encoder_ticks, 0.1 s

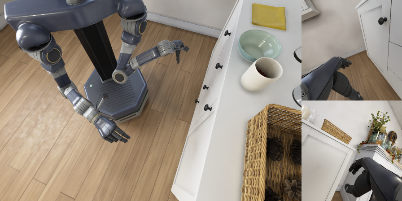R joints 53 11 -71 114 21 -32 4, 525 -29 639, 60 46 -65, 67 16 73, 38, tips 15 21 124, 24 74 125, 6 73 125, -10 40 66, -22 39 60. L joints -57 30 111 135 -65 -82 63, 151 469 563, 9 33 -94, 75 -64 -15, 96, tips 15 12 123, 21 -106 124, 4 -106 125, -13 -107 122, -28 -104 102. Torso joints 212. Camera 711 36 1360, -38 15 -91, 40 92 -2
2649,2168,1243,3345,2284,1681,2093,38,15,21,124,24,74,125,6,73,125,-10,40,66,-22,39,60,1405,2384,3314,3584,1310,1111,2768,96,15,12,123,21,-106,124,4,-106,125,-13,-107,122,-28,-104,102,212

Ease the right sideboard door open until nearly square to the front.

2474,2257,1298,3280,2194,1742,2198,38,15,20,124,24,73,125,6,73,125,-10,40,66,-21,39,59,1418,2380,3327,3575,1283,1111,2799,96,15,12,123,21,-106,124,4,-106,125,-13,-107,122,-28,-104,102,212
